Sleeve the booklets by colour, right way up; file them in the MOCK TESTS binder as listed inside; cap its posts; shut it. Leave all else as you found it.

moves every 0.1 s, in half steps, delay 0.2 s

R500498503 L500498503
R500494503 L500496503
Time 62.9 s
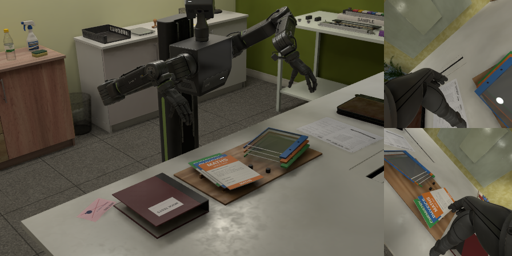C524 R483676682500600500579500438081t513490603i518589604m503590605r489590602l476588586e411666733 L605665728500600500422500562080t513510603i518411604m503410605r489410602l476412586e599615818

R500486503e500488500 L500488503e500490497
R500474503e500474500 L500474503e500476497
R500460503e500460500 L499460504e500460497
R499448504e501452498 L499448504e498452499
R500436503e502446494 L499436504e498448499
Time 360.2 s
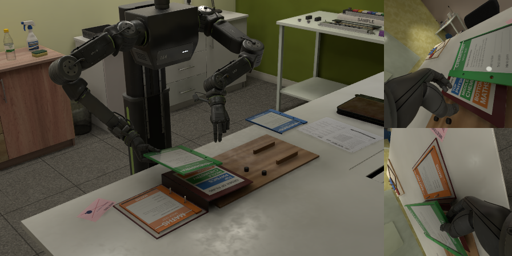C524 R460698650589483458501593464001t514531604i517546605m504544605r490542602l477541592e382624679 L515688661501600491488509599034t512484604i520437606m505437605r492466556l482467550e557634754

B519453497
B517457498
B515462498
B513468498
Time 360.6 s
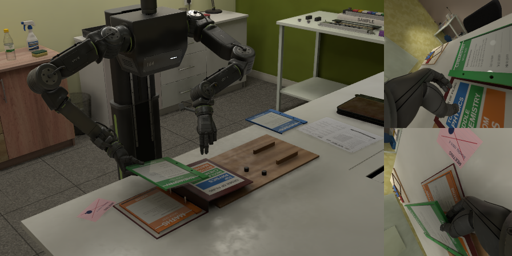C524 R448698628589483458501593464001t514531604i517546605m504544605r490542602l477541592e370624657 L503688639501600491489509599034t512484604i520437606m505437605r492466556l482467550e545634730

B510475499
Rt501541471 B507482499
B505488499
hold
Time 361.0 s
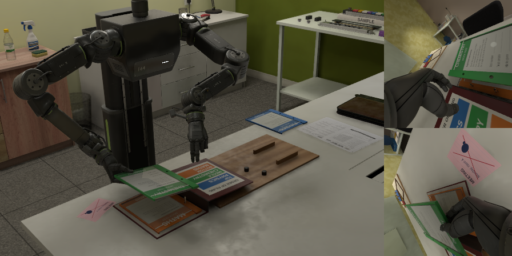C524 R441698615589483457501593464001t514531604i517546605m504544605r490542602l477541592e362624644 L496688626501600491490509599034t512484604i520437606m505437605r492466556l482467550e538634716

hold
hold
hold
hold
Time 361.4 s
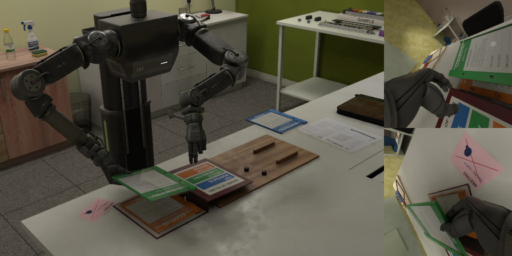C524 R440698614589483457500593464001t513531604i517545605m504544605r490542602l477541592e360624641 L495688624500600491490509599034t512484604i520437606m505437605r492466556l482467550e536634713

hold
hold
Rt500541472
hold
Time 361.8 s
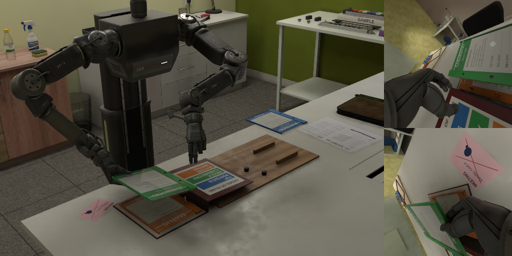C524 R440698614589483457500593464001t513531604i517545605m504544605r490542602l477541592e360624641 L495688624501600491490509599034t512484604i520437606m505437605r492466556l482467550e536634713

hold
hold
R511510509 L518498519
R520520517 L535498533500498500500
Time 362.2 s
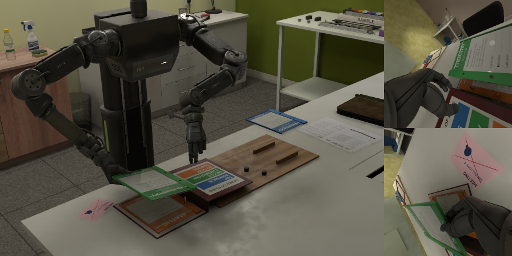C524 R440698614589483457500593464001t513531604i517545605m504544605r490542602l477541592e360624641 L495688624501600491490509599034t512484604i520437606m505437605r492466556l482467550e536634713

R527528524498498499500 L533498532
R528528522
R520520517 L505500507
L500500503
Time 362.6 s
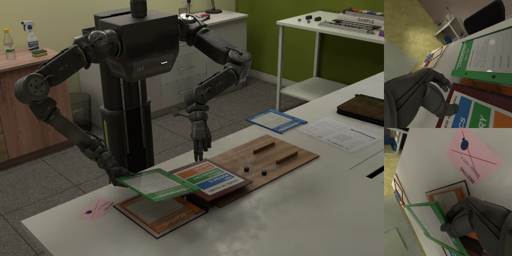C524 R444702616589483458501593463001t513531604i517545605m504544605r490542602l477541592e363627639 L500688628501600491489509599034t512484604i520437606m505437605r492466556l482467550e540634717

R502502504500500500500
hold
hold
hold
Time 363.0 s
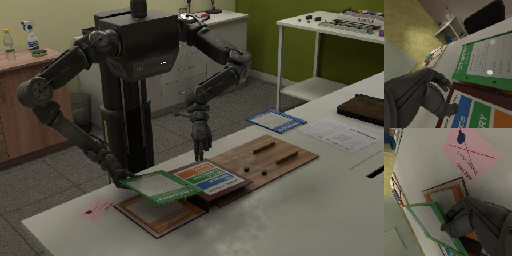C524 R445704617589483458501593464001t513531604i517545605m504544605r490542602l477541592e366630639 L500688628501600491489509599034t512484604i520437606m505437605r492466556l482467550e541634717

hold
R496504499496502507500
R490512496495504515500
R490518496495504515500
R496518499
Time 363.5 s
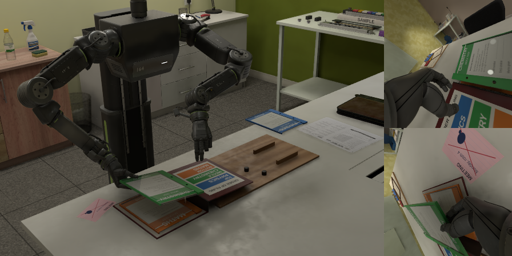C524 R445704617589484458499593463001t513531604i517545605m504544605r490542602l477541592e366630639 L500688628501600491489509599034t512484604i520437606m505437605r492466556l482467550e541634717

R499518502499502504500
R499516502
R499516502
R500516503
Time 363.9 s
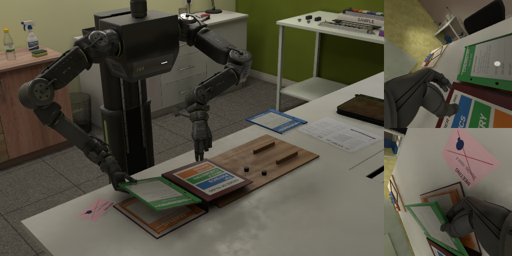C524 R444708617589490456492592462001t513531604i517545605m504544605r490542602l477541592e367632638 L500688628501600491489509599034t512484604i520437606m505437605r492466556l482467550e541634717

hold
R500504503i498477487r500496498
hold
hold
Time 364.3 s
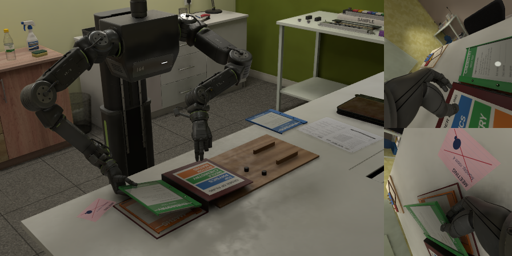C524 R444711616589490456492592462001t513531604i517545605m504544605r490542602l477541592e368634638 L500688628501600491489509599034t512484604i520437606m505437605r492466556l482467550e541634717

hold
R499500502508502509500
R499502502517504520500
R500502500526506528500
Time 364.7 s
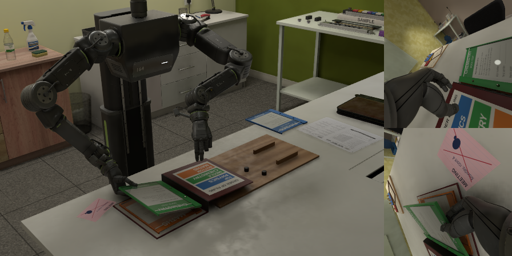C524 R444712616589490456491592462001t513531604i518545605m504544605r489542602l477541592e369634638 L500688628501600491489509599034t512484604i520437606m505437605r492466556l482467550e541634717

R500500503529506531500
R500500503529506531500
R502502501529504528500
R502502501529504528500r501494497
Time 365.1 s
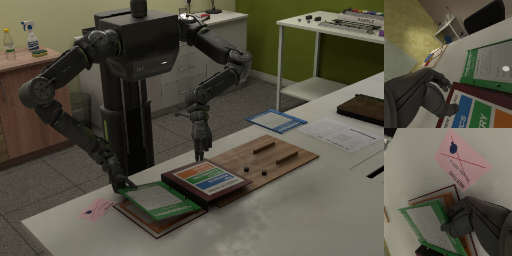C524 R444713616588510453477594475001t513532604i518546605m504544605r489542602l477541592e367630637 L500688628501600491489509599034t512484604i520437606m505437605r492466556l482467550e541634717

R503500500529504528500
R502500501530506529500t500539474
R503500500532506528500
R503500500533508526500i497474485r502493497
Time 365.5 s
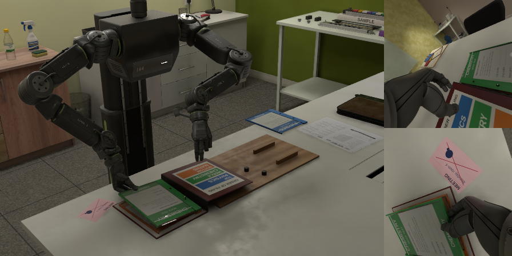C524 R444714616583533454460591493000t513533604i518547606m504545605r489542602l477541592e368625635 L500688628501600491489509599034t512484604i520437606m505437605r492466556l482467550e541634717

R503500500530508526500t500530484i498479490m500488493r502495498
R502500501523506520500t498511496i499492498m500495498r501497499
Rt500499500i500501500m499500500r500499499l500501500
Rm498501499r499500499l500502500
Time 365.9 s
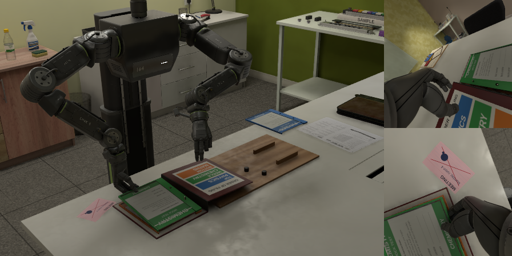C524 R444715616574553459447584512001t513533603i518548606m505545606r489544603l477541592e372621632 L500688628501600491489509599034t512484604i520437606m505437605r492466556l482467550e541634717

Rt500499500i500500499m500501499r500501499l500503500
Rt500499500i500500499m500502499r500501499l500503500
Rt500495500i500503499m500506499r500504498l499506500
Rt500492500i500505499m499508499r500510499l500510500
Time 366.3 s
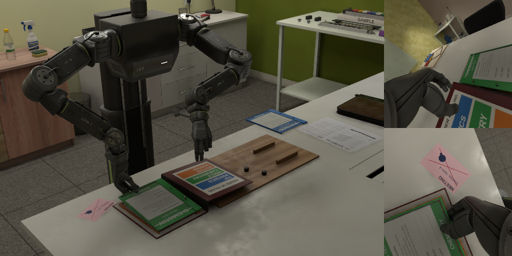C524 R444715616572558461443581517006t513531604i518552606m504548606r488546603l477543592e374621631 L500688628501600491489509599034t512484604i520437606m505437605r492466556l482467550e541634717

Rt499493500m499506499r500508499
Rt499497500i499503499m499502500r502507499l500507500
R499498504500502500500r501501500l500504500
R493498505510508498500t500501501i499499500
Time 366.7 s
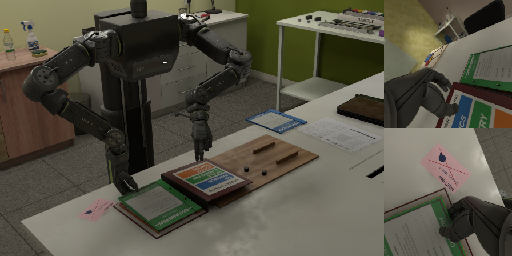C524 R444716616571559461443580517019t513524604i518557605m504555605r488555602l477552592e374621631 L500688628501600491489509599034t512484604i520437606m505437605r492466556l482467550e541634717

R486500507518514497500r500498501
R481502507518512497500i500498500
R478504510511508499500i500498500m500499500
R478506513i501498500m501498500
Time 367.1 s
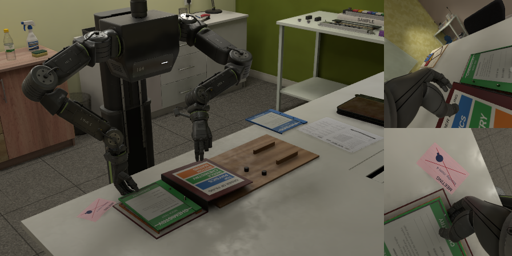C524 R443716616570560462444580523020t512524605i517558605m503556605r489556602l477556592e373620631 L500688628501600491489509599034t512484604i520437606m505437605r492466556l482467550e541634717

R478506516i501497500m500499500
R485504511
Ri500499500
hold
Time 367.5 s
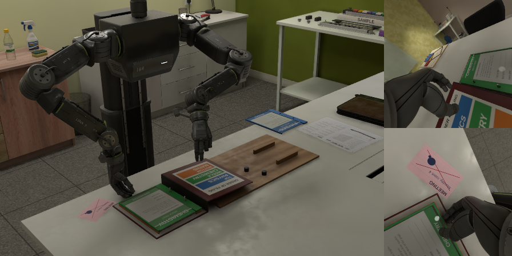C524 R439717618569562462446579529018t512524605i518555605m504554605r489555602l477556592e371620633 L500688628501600491489509599034t512484604i520437606m505437605r492466556l482467550e541634717

hold
R488462511493500486500
R476426519487500473500
R472408523482496466500
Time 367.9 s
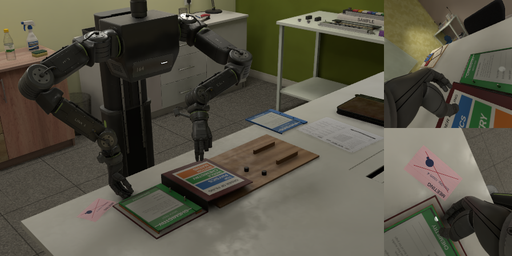C524 R438717618569561462446579529018t512524605i518554605m503554605r489555602l477556592e370620633 L500688628501600491489509599034t512484604i520437606m505437605r492466556l482467550e541634717

R481412528479492469500t500498500i500502500m500502500r500502500l500502500
R500432534481482479500
R521454540485474487500
R543474548487464494500
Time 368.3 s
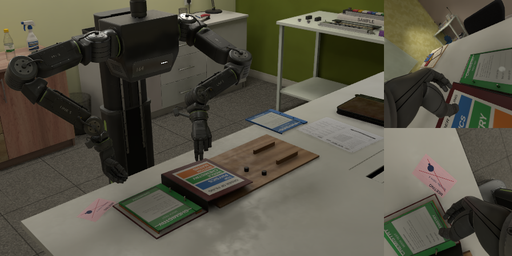C524 R434701623581542460461591517020t512523605i518556605m503556605r489556602l477558592e353614646 L500688629501600491489509599034t512484604i520437606m505437605r492466556l482467550e541634717

R556488557487458499500
R563496565489456501500
R569498570491458498500
R573500577494460492500
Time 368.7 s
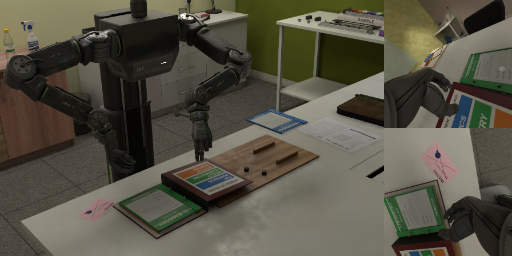C524 R442698631589539474461592503022t512522605i518556605m503556605r489557602l477558592e354615645 L500688628501600491489509599034t512484604i520437606m505437605r492466556l482467550e541634717

R578500587496462486500
R582502592496468480500
R585502598500476476500
R585502600502488473500e577566469
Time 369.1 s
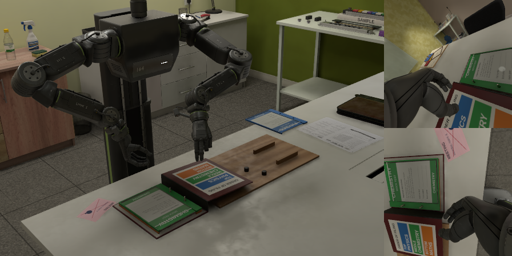C524 R455698645594533495467594491022t512522605i518556605m503556605r489557602l477558592e362619638 L500688628501600491489509599034t512484604i520437606m505437605r492466556l482467550e541634717

R585500600506498471500
R580500596508512473500
R574500588510522477500
R565500578510534482500
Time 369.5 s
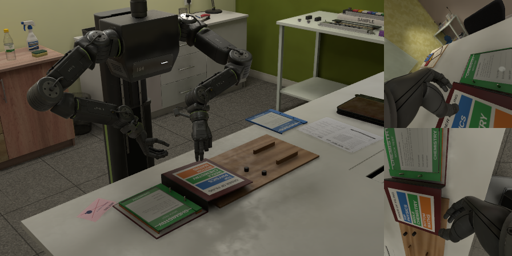C524 R471698662598518502483598490022t512522605i518556605m503556605r489557602l477558592e376630632 L500688628501600491489509599034t512484604i520437606m505437605r492466556l482467550e541634717

R557498568511540491500
R548498560511544496500
R539498550510542501500
R524498534506530502500
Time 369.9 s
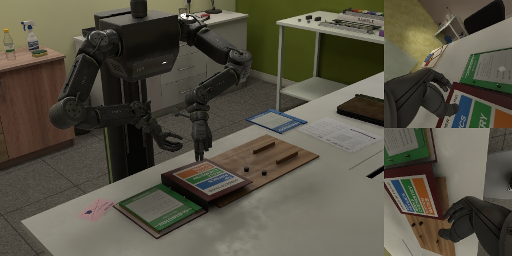C524 R483698675598509483491600498022t512522605i518556605m503556605r489557602l477558592e391648635 L500688628501600491489509599034t512484604i520437606m505437605r492466556l482467550e541634717

R511500518
hold
hold
hold
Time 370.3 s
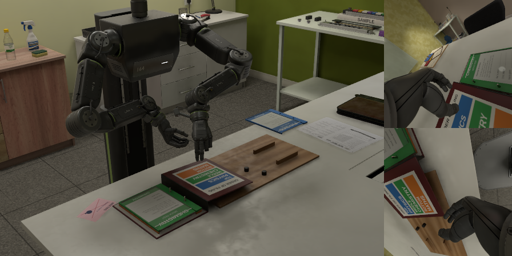C524 R487698679594510467490599503022t512522605i518556605m503556605r489557602l477558592e401659641 L500688629501600491489509599034t512484604i520437606m505437605r492466556l482467550e540634717

hold
hold
B499502500
B497507500
B494514500
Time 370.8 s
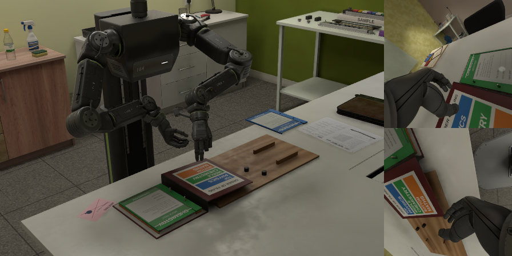C524 R487698679594510467490599503022t512522605i518556605m503556605r489557602l477558592e402660641 L500688628501600491489509599034t512484604i520437606m505437605r492466556l482467550e540634717

B490522500
B487530500
B484537500
B481543500
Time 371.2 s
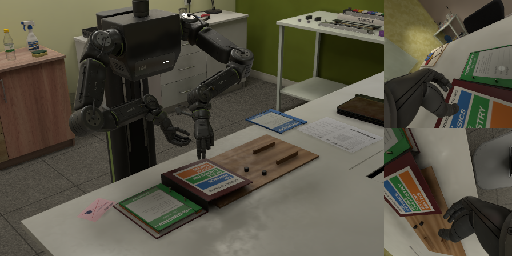C524 R489698684594510467490599504022t512522605i518556605m503556605r489557602l477558592e405660647 L502688634501600491489509599034t512484604i520437606m505437605r492466556l482467550e543634723

B479548500
B477553501
R500498503 B475557501
B473560500
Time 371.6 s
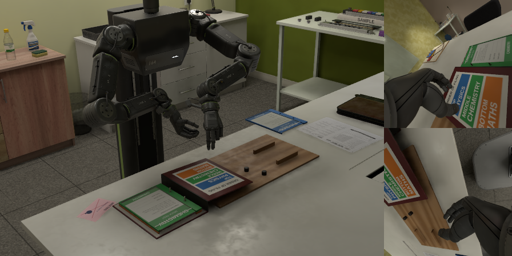C524 R498698703594510467490599503022t512522605i518556605m503556605r489557602l477558592e413660665 L511688652501600491489509599034t512484604i520437606m505437605r492466556l482467550e552634741

B473562500
B472563500
B472564500
B472563500
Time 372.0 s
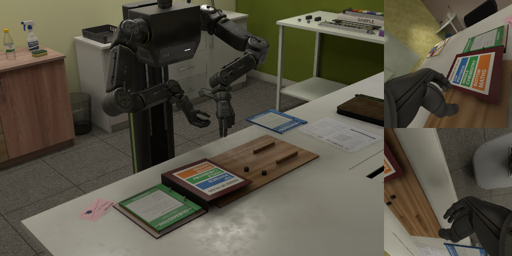C524 R510698729594510467490599503022t512522605i518556605m503556605r489557602l477558592e426660691 L524688678501600491489509599034t512484604i520437606m505437605r492466556l482467550e564634767

B473562501
B474559501
B476555500
B478551500
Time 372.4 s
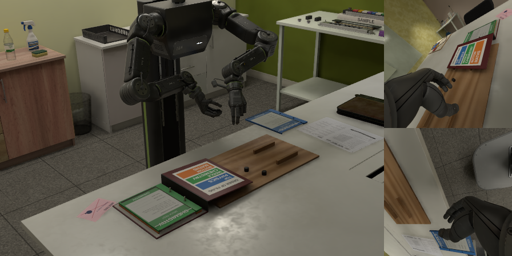C524 R524698757594510467490599503022t512522605i518556605m503556605r489557602l477558592e439660718 L537688706501600491489509599034t512484604i520437606m505437605r492466556l482467550e577634794

B480546500
B482541500
B485534500
B488527500
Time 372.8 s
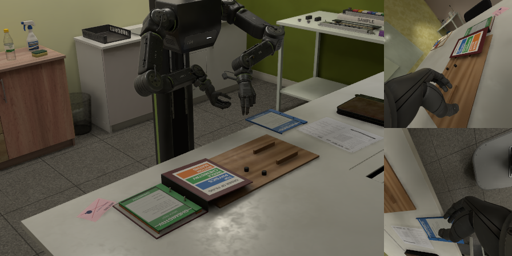C524 R535698779594510467490599503022t512522605i518556605m503556605r489557602l477558592e450659741 L548688729501600491489509599034t512484604i520437606m505437605r492466556l482467550e588634817

L497500497501500498500 B491520500
L497500497 B494513500
hold
hold
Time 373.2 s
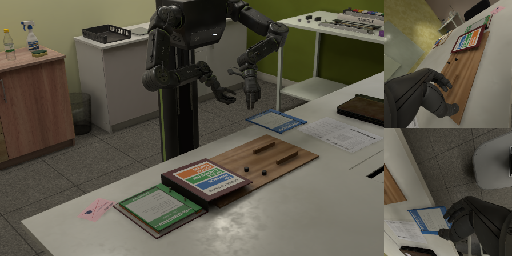C524 R541698792594510467490599503022t512522605i518556605m503556605r489557602l477558592e456659753 L554688741501600491489509599034t512484604i520437606m505437605r492466556l482467550e594634829

hold
hold
hold
hold
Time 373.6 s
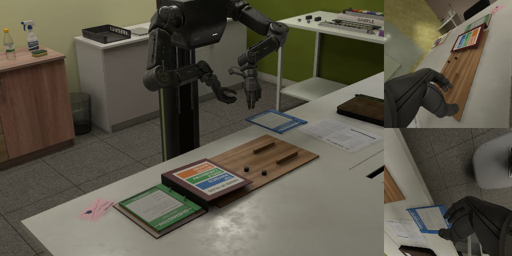C524 R541698793594510467490599503022t512522605i518556605m503556605r489557602l477558592e456659754 L555688742501600492489508599034t512484604i520437606m505437605r492466556l482467550e595634830

hold
hold
hold
R511524502500500497500
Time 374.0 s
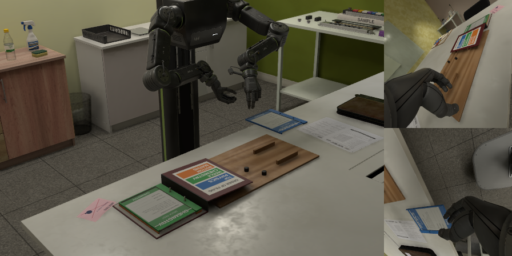C524 R541698793594510467490599503022t512522605i518556605m503556605r489557602l477558592e456660754 L555688742501600492489509599034t512484604i520437606m505437605r492466556l482467550e595634830

R524550503497500495500
R531568503497500492500
R533572502497500492500
R533574502498498493500
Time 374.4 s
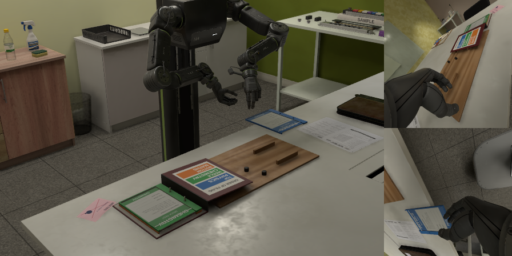C524 R543701793594509467492600503022t512522605i518556605m503556605r489557602l477558592e457661756 L555688742501600492489508599034t512484604i520437606m505437605r492466556l482467550e595634830

R533574502498498493500
R533570502498498493500
R533560499498500493500
R538544496
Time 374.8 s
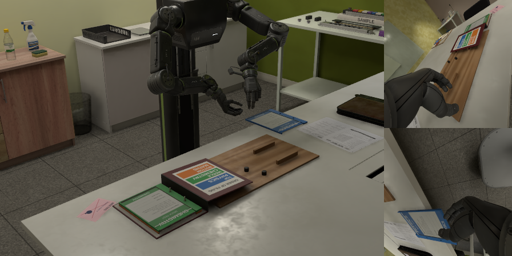C524 R549714793594503467497600501022t512522605i518556605m503556605r489557602l477558592e461666761 L555688742501600492489508599034t512484604i520437606m505437605r492466556l482467550e595634830

R542526491
R547514488
R547506485
R532500491
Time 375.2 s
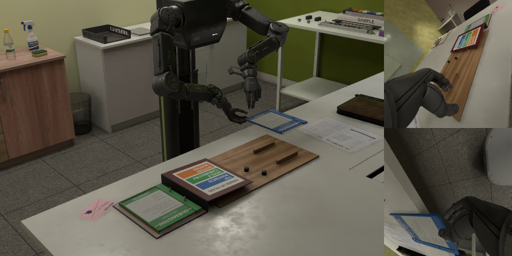C524 R556723792594500467500600500022t512522605i518556605m503556605r489557602l477558592e465670765 L555688742501600492489508599034t512484604i520437606m505437605r492466556l482467550e595634830

R514500496
hold
Rt500505500i500498500m500497500r500497500l500497500
Rt500507500i500496500m500495500r500494500l500494500
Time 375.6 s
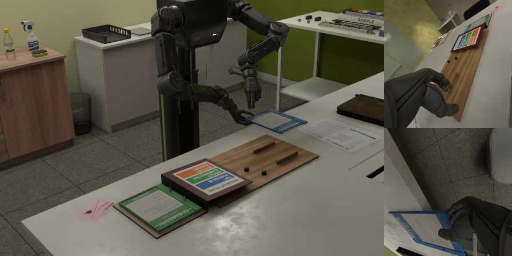C524 R562724790594500467500600500022t512522605i518556605m503556605r489557602l477558592e470669765 L555688742501600492489508599034t512484604i520437606m505437605r492466556l482467550e595634830

Rt500507500i500496500m500494500
Rt500506499i500496500m500494499r500494500l500494500
Rt500506499i500496500m500494499r500494500l500494500
Rt500505500i500496500m500495500r500494500l501494500
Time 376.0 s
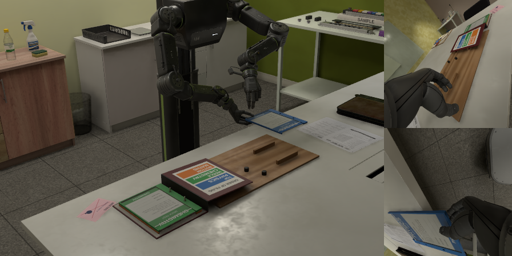C524 R562724790594500467500600500012t512528605i518553605m503552606r489552602l476553592e470669765 L555688742501600492489508599034t512484604i520437606m505437605r492466556l482467550e595634830

Rt500501500i500495500m501500500r500499499l501494500
Rt500499500i500495500
Rm500501499
Rt502520493i499492497m500493498r501497499
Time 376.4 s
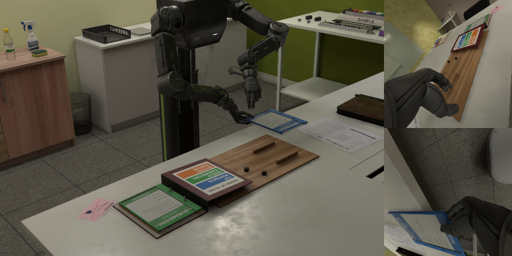C524 R562724790594500467500600500005t512531605i518548605m503548606r489548603l477546592e470669765 L555688742501600492489508599034t512484604i520437606m505437605r492466556l482467550e595634830

Rt505536480i498484491m500489495r501496499
Rt508544468i498477486m501486493r501494498
Rt507542470
Rr501493497
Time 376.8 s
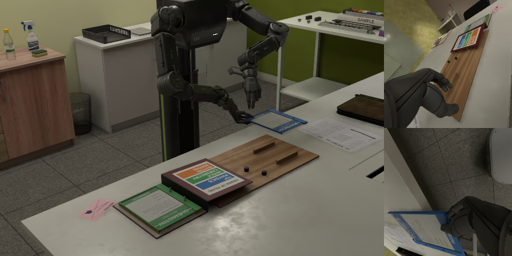C524 R562724790594500467500600500002t513533604i520547606m503548605r490548602l477544592e470669765 L555688742501600492489508599034t512484604i520437606m505437605r492466556l482467550e595634830

Rm497486493
hold
hold
R500486503495500485500
R500472503489500470500
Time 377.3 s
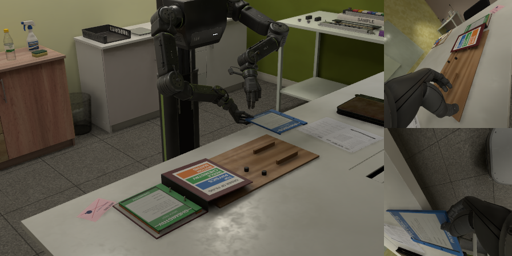C524 R562724790594500467500600500001t513534604i518547605m507547605r490548602l477544592e470669765 L555688742501600492489508599034t512484604i520437606m505437605r492466556l482467550e595634830

R502456501487500463500
R506440500489500467500e488498495
R511412496493500478500m497485492r500496498
R515390492495500485500
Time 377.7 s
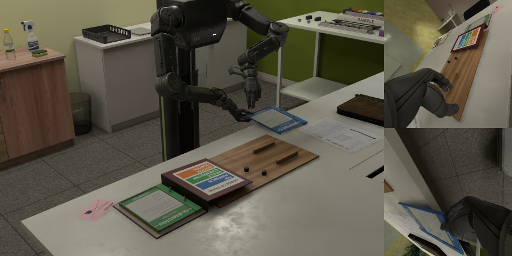C524 R562719790593484468515599494001t514533604i518547605m507547605r490545601l477544592e467671766 L555688742501600492489508599034t512484604i520437606m505437605r492466556l482467550e595634830

R511394475495498490500
R502414452492498491500
R487450420489496491500
R476478394488496492500r500498500
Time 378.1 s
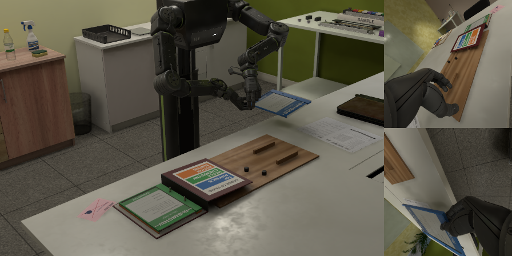C524 R564701787592475469523597492001t514533604i518547605m506547605r490544601l477544592e467667762 L555688742501600492489509599034t512484604i520437606m505437605r492466556l482467550e595634830

R466496378485494495500
R463502372486494498500e440442459
R458504371484492500500r500497499e444442464
R457504373485492502500
